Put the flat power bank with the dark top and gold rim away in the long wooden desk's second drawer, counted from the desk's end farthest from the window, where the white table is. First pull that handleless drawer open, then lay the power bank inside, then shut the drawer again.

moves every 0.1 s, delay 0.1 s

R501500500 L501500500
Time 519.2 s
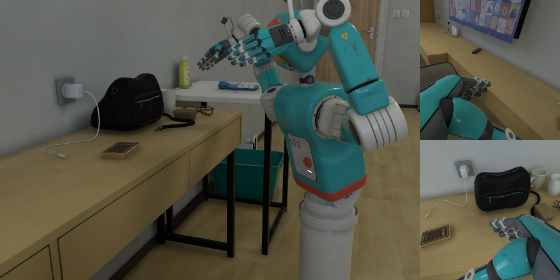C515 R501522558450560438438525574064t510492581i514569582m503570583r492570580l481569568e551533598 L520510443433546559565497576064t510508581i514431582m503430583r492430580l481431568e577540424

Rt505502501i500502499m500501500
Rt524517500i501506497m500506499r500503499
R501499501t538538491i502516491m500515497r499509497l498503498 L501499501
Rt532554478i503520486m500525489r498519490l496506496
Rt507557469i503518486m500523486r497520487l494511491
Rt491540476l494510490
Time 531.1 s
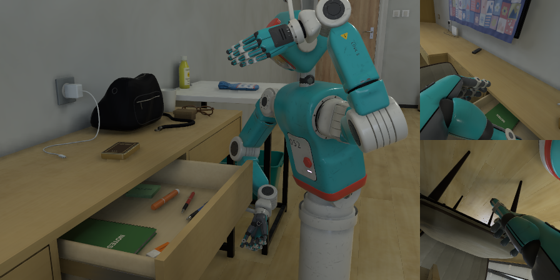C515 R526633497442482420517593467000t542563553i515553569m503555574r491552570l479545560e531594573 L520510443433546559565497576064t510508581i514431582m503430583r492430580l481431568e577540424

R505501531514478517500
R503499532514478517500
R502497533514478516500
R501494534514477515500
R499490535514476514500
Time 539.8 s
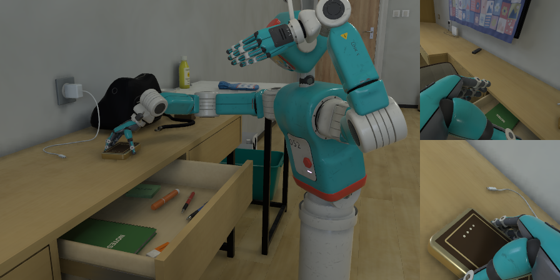C515 R441579518489594467402494516064t511490581i514569582m502568583r492568580l482570567e501555564 L520510443433546559565497576064t510508581i514431582m503430583r492430580l481431568e576540424

Rt499521503i499489502r500497501
Rt499523503i500488502m501492500
Rt499524503i500488503
R501500500t499526503i500488503m500491501
Rt499528503i500486503
R501498500t499529502i499484502m500490500l500498501
R501496500t499531502i499483503
R502492500
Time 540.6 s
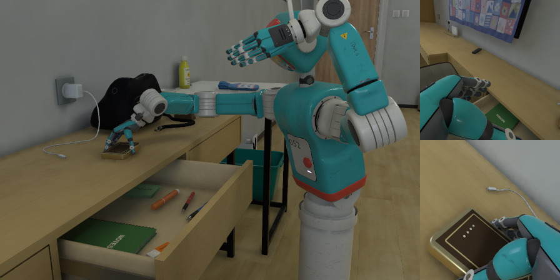C515 R440578518489594467402495517064t510492581i514569582m502568583r492568581l482570567e501555564 L520510443434546559565497576064t510508581i514431582m503430583r492430580l481431568e576540424

R503488500t500533501i500482503m501488500r500496501l500501499
R505485500t500534501i500480503m501487500r500495501
R506482499t500535500i500479503
R506483499t500536500i500478503m501486500
R505487499t500538499i500477502l500499500
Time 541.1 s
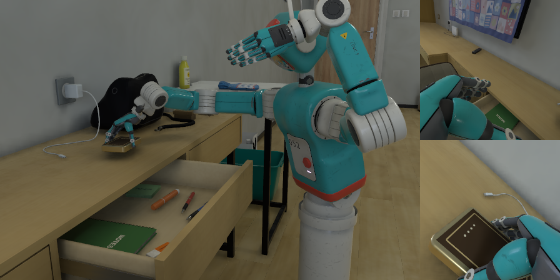C515 R441573518489594467402495517064t510493581i514570582m502568583r491569581l482570566e501553564 L520510444434546558565497576064t510508581i514431582m503430583r492430580l481431568e576540424

R504492499t500539498i500476502m501485500
Rt500541498
hold
hold
R507498495501497499500
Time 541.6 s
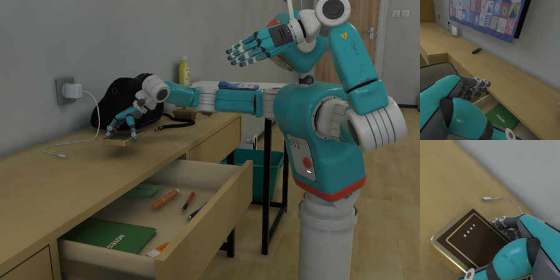C515 R443569517489594467402495517064t510493581i514569582m503569583r492569580l482570566e501551564 L520510444434546558565497576064t510508581i514431582m503430583r492430580l481431568e576540424

R513497488501493499500
R521496479501488499500i499475502m500484500r501494501l500500501
R528496472501484499500
R534496465502480499500e497496491
R538497461502477498500
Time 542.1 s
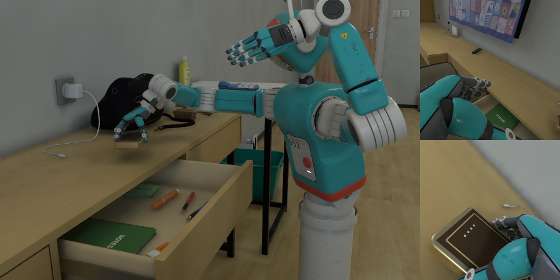C515 R453568507498595468400496496064t510493581i514569582m502568583r492569580l482570566e501551563 L520510444434546558565497576064t510508581i514431582m503430583r492430580l481431568e576540424

R539499460502476498500t501541498r500494501l500498501
R539500459502475498500
R538502460501474499500
R536505460501474499500
R533510462501475499500l499500500
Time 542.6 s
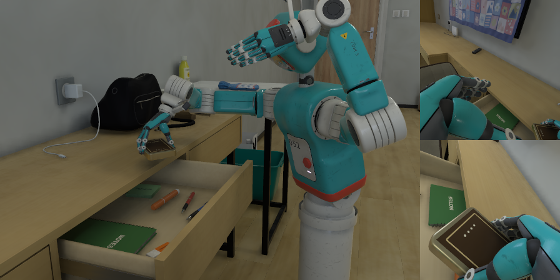C515 R473569485513596474412499452064t510493581i513569582m502568583r491568581l482569567e499551555 L520510443434546559565497576064t510508581i514431582m503430583r492430580l481431568e576540424

R529514465501476500500
R522521472500479501500e500510479
R514527479499483502500e501513485
R505535487498487502500e502519491
R498540493497489501500
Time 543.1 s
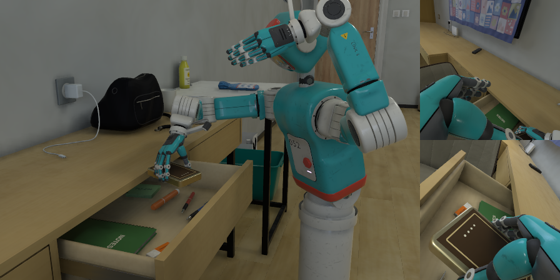C515 R485580470521596481436499423064t510493581i513569582m502568583r491568581l481570567e498556544 L520510443433546559565497576064t510508581i514431582m503430583r492430580l481431568e577540424

R498538494496491500500
R501532493496493499500t499540498i500474502l501499500
R504526492497494499500
R506521492498495498500
R506516493499497498500
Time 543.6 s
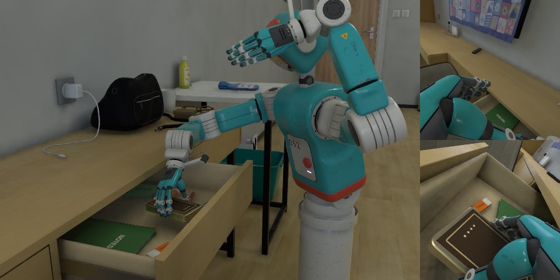C515 R485599465525595479449495414064t510493581i514569582m502568583r491568580l482569566e500567540 L520510443433546559565497576064t510508581i514431582m503430583r492430580l481431568e576540424

R505513495499498499500
R504511498499498499500
R503510499
R502508500
R502506501t500530501i500481502m501488500r500496501l500499501
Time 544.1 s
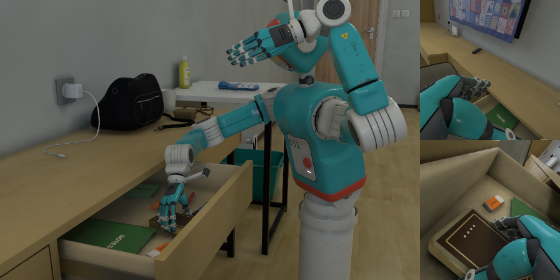C515 R487606462528594479452495413064t509493581i514569582m502568583r491569580l482569566e502571537 L520510443433546559565497576064t510508581i514431582m503430583r492430580l481431568e576540424

R502503501t500510502i500494501m500496500r500499500l500500501
Rt500499500i500501500m500501500r500501500l500501499
Rt500498499i500503499m500503499r500503499l500502498
Rt500497498i500504498m500505498r500505498l500505496
Rt500496497i500506496m500507496r500506497l499507494
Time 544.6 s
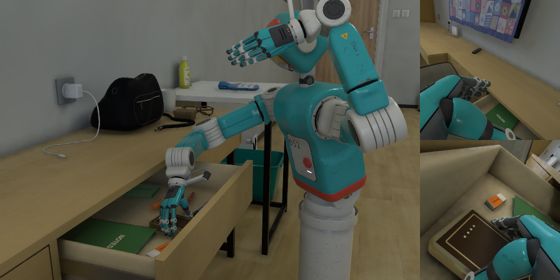C515 R487607462527594479451495413064t509488580i514572581m502571582r492571580l482571566e502572537 L520510443433546559565497576064t510508581i514431582m503430583r492430580l481431568e576540424

Ri500507496m500504498r500504498l499507494
Rt500498498i500505496l499502498
Rt500498498i500502498m501500500l500498501
Rt502501500i500500499l500496503
Rt501502501
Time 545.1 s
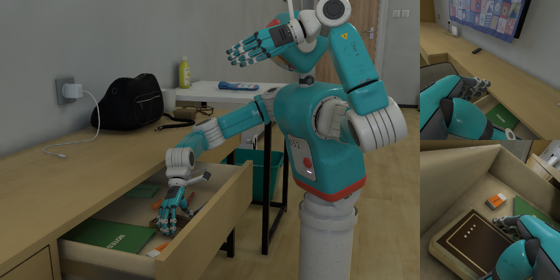C515 R487607462528594479451495413064t510484577i514575580m502576580r492576577l481575562e502572537 L520510443433546559565497576064t510508581i514431582m503430583r492430580l481431568e576540424

hold
Rt500501501
hold
Rt499500500
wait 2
R501499502
hold
R501499502
hold
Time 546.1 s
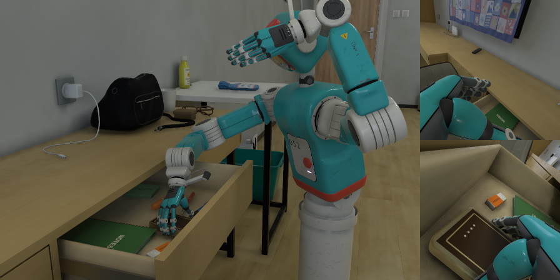C515 R487607462528594479451495413064t510487578i514574580m503576580r492576577l481574564e502572537 L520510443433546559565497576064t510508581i514431582m503430583r492430580l481431568e576540424

Ri500501499
Ri500501499
R501495501
R502488501500499501500i500502498
R504481500501498503500i500502498
R506477498501498505500i500502498
R509473495502496509500e496482494
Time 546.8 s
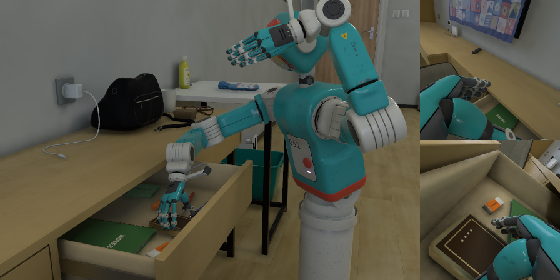C515 R488603462526594480453495412064t510487578i514573581m503576580r492576577l481574564e502570537 L520510443433546559565497576064t510508581i514431582m503430583r492430580l481431568e576540424

R514468491504493513500i500502498
R519467488505490517500
R523470486505488520500
R526475485505488521500
R529479484505487520500
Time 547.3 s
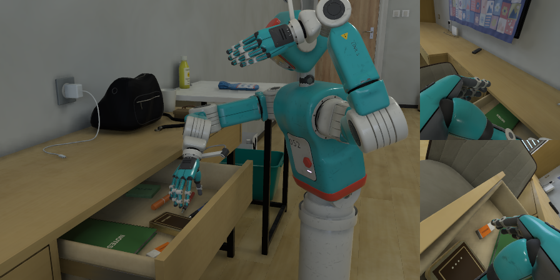C515 R495588457502599489468490406064t510487578i513573581m503576580r492576577l481574564e500559532 L520510443433546559565497576064t510508581i514431582m503430583r492430580l481431568e577540424

R532486484505487518500
R534494485505488515500
R532505487505489512500
R526515490505490511500i500503498
R517521494505491510500
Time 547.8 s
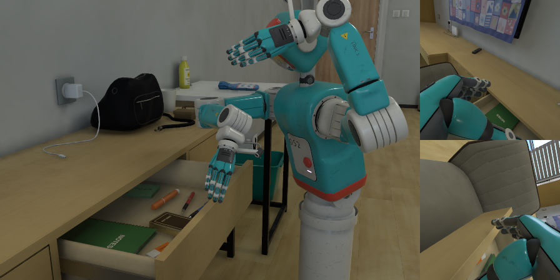C515 R511583449473596495493493401064t510487578i513573580m503576580r492576577l481574564e505553520 L520510443433546559565497576064t510508581i514431582m503430583r492430580l481431568e577540424

R508522497504493510500
R500516500502496507500
R492507504501498503500
R485501507
R482500509e494498509
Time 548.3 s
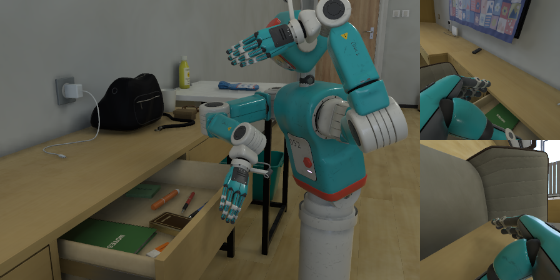C515 R514591447460592497504498400064t510487578i513574580m503576580r492576577l481574564e507556516 L520510443433546559565497576064t510508581i514431582m503430583r492430580l481431568e576540424

R478499510e493497512
R471499512e492499515
R466500515t493498499e492500516
R461500517t492498499i501501499
R458500517t491498499
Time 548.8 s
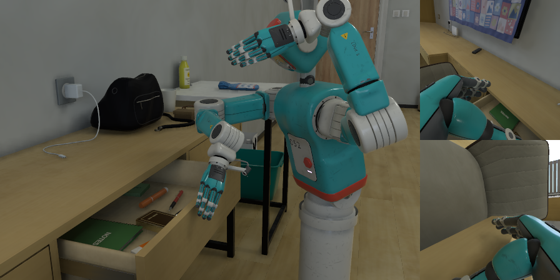C515 R502591451460592497504499400064t516488579i513574580m503576580r492576577l481574564e503555523 L520510443433546559565497576064t510508581i514431582m503430583r492430580l481431568e576540424

R457500518t489497499
R458499518t489498499i500502498
R459499517t488498498i500503498
R463499516t488498498i500503498
R468499514t488498498
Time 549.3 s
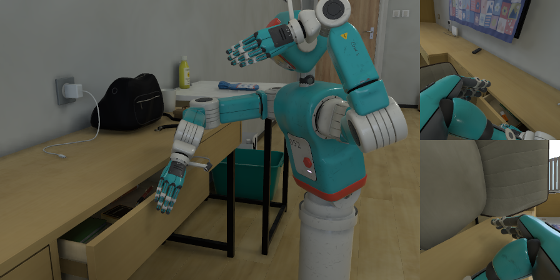C515 R478592459461592497504499400064t513487579i514573581m503576580r492576577l481574564e500555531 L520510443434546559565497576064t510508581i514431582m503430583r492430580l481431568e576540424

R476498511
R484498508
R490499506t494499498
R495499504t496499498
R498499503
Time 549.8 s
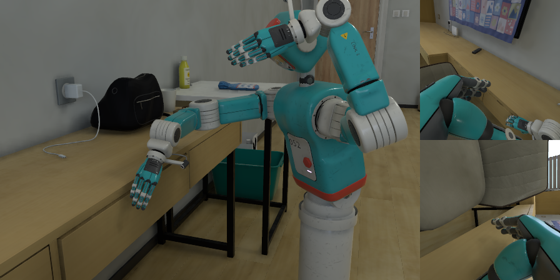C515 R466591464460592497504499400064t506486578i514574580m503576580r492576577l481574564e500556531 L520510443433546559565497576064t510508581i514431582m503430583r492430580l481431568e577540424

R499499503
R499499503
R499500503t495500499
R499499502
R499500503i500501499
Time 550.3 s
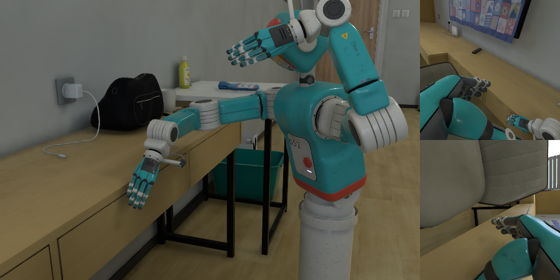C515 R464591464460592497504499400064t508486578i514574580m503576580r492576577l481574564e500556531 L520510443433546559565497576064t510508581i514431582m503430583r492430580l481431568e577540424

R499500503i500501499
R498500503t494501499
R498500503
R498501504i500502498
Rt493500499
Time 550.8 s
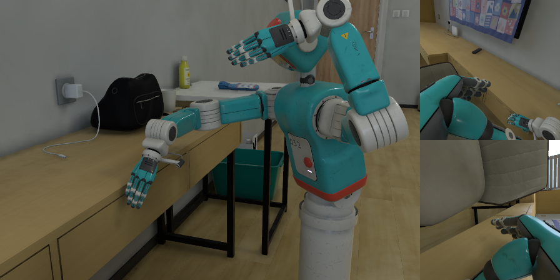C515 R463591464460592498503499400064t512487578i514573581m503576580r492576577l481574564e501556530 L520510443433546559565497576064t510508581i514431582m503430583r492430580l481431568e576540424

hold
Rt493499499i500502498
Rt494498499i500502498
Ri500502498
R504499501t495498498
R509496499
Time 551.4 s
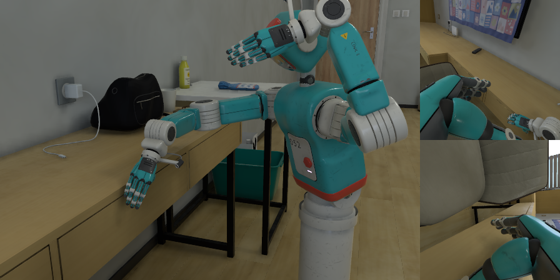C515 R463591465460592498503499400064t514487578i514573581m503576580r492576577l481574564e501556530 L520510443434546559565497576064t510508581i514431582m503430583r492430580l481431568e576540424

R517491496
R526487493t498499500
R532485491t501500501e499488499
R533485490i500502498
R528487492t499501501i500502498
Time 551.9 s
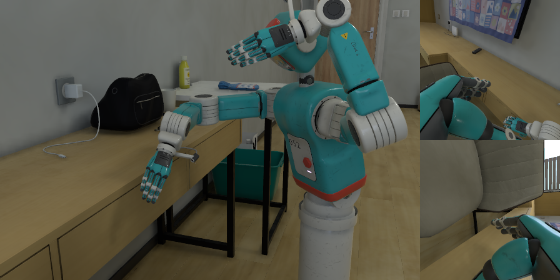C515 R474586461460592498504499400064t509486577i514573581m503576580r492576577l481574564e500553532 L520510443433546559565497576064t510508581i514431582m503430583r492430580l481431568e577540424

R521490494t500501501i500502498
R513493497
hold
R502499501
hold
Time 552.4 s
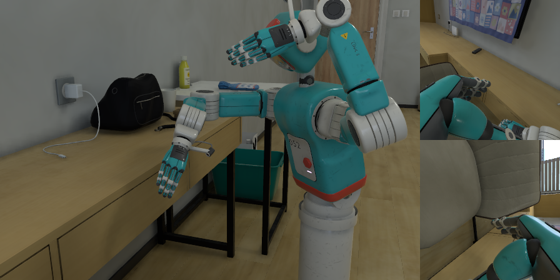C515 R482582458460592497504499400064t510487579i513572581m503576580r492576577l481574564e500549531 L520510443433546559565497576064t510508581i514431582m503430583r492430580l481431568e576540424

hold
hold
hold
hold
hold
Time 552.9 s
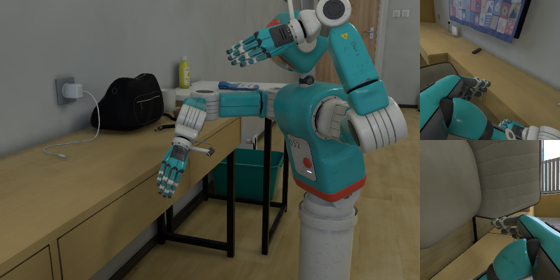C515 R482582458460592497504499400064t510487579i513572581m503576580r492576577l481574564e500550530 L520510443433546559565497576064t510508581i514431582m503430583r492430580l481431568e576540424

hold
hold
hold
hold
hold
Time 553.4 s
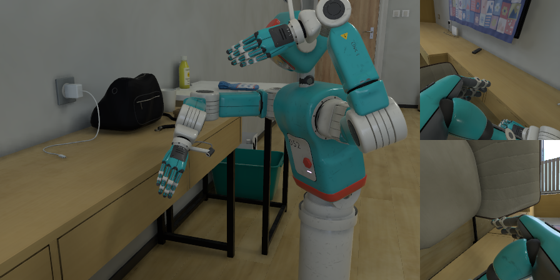C515 R482582458460592497504499400064t510487579i513572581m503576580r492576577l481574564e500550530 L520510443433546559565497576064t510508581i514431582m503430583r492430580l481431568e576540424

done
